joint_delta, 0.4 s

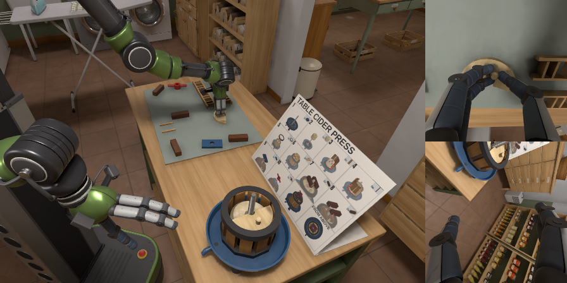R joints -8 -17 133 0 -106 0, 458 -169 295, 76 10 -64, 63 9 77, 126, tips 0 -75 146, 12 74 147, -12 74 147. L joints 40 21 51 -42 -69 -86, 419 591 41, 0 0 -100, -49 87 0, 4, tips 0 11 145, 12 -12 147, -12 -9 147. Torso joints 822. Base. Camera 639 -407 773, -18 72 -67, 97 25 1

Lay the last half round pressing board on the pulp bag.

R500500500500500500500t500500500i500500500m500500500 L489463614517445446496t500494497i500504498m500503498 B500500500
